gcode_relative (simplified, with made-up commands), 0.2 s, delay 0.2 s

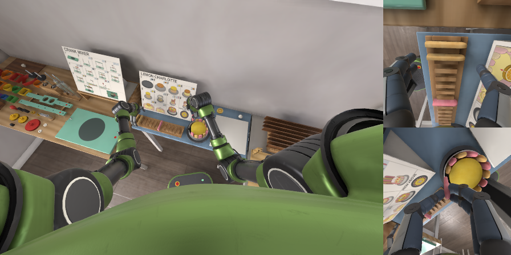R 529 -80 182, -1 -2 -100, -89 -45 2, 5, tips 0 -12 145, 12 11 146, -12 11 147. L 630 318 57, 1 4 -100, 88 -47 -1, 116, tips 0 67 145, 12 -66 147, -12 -66 146. Base. Camera 95 -7 933, 41 -6 -91, -14 -99 0

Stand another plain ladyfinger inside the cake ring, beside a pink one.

T1 G91 G1 X-0.2 Y-0.3 Z0.0 A0.0 B0.0 C0.0 S0.0
T2 G91 G1 X0.0 Y0.0 Z0.0 A0.0 B0.0 C0.0 S116.5
